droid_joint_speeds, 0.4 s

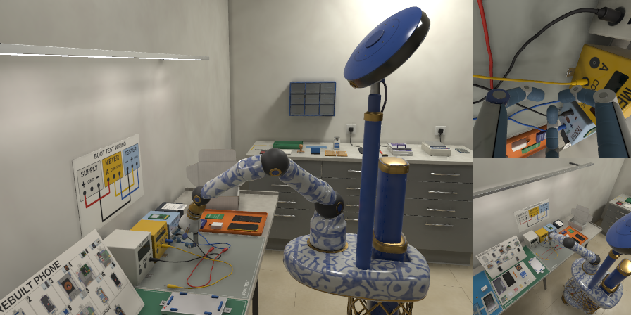R joints -50 48 -50 96 35 31 14, 639 86 67, 41 -18 -89, 82 -36 45, 23, tips 0 -21 134, 16 10 133, -15 10 133. Torso joints 537. Base. Camera 115 1413 771, 21 -95 -24, -98 -21 -2

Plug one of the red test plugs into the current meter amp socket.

[-0.40, 0.39, -0.64, -0.13, -0.02, 0.80, 1.44, 0.86, 0.000, 0.000, 0.000, 0.000, 0.000, 0.000, 0.000, 0.000, 0.000, -0.002, 0.000, 0.000, 0.000]
